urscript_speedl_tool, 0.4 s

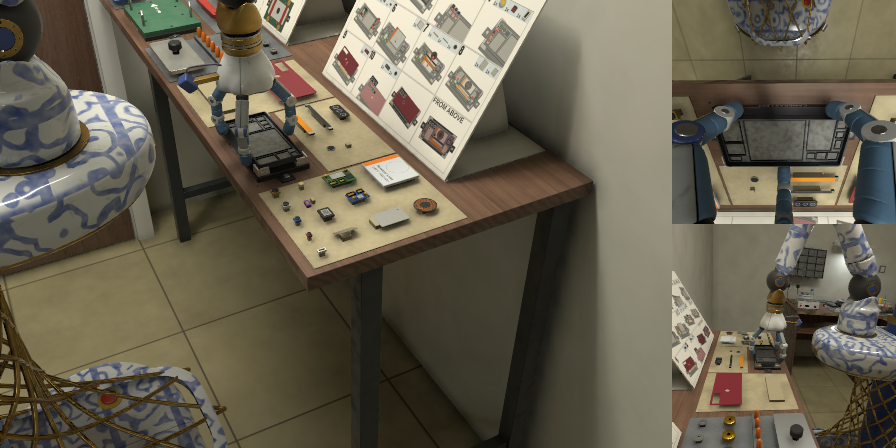R -143 606 1048, 1 100 0, 6 0 100, 104, tips 0 -59 147, 52 30 146, -53 31 146. Base. Camera 1436, -1 60 80, 100 2 0

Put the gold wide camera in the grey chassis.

speedl(in_tool([-0.001, 0.000, -0.009, 0.00, 0.00, -0.01]), a=5)
rq_move(69)
set_thumb([0.000, 0.000, 0.000])
set_index([0.000, 0.000, 0.000])
set_middle([0.000, 0.000, 0.000])
set_base([0.000, 0.000, 0.000])
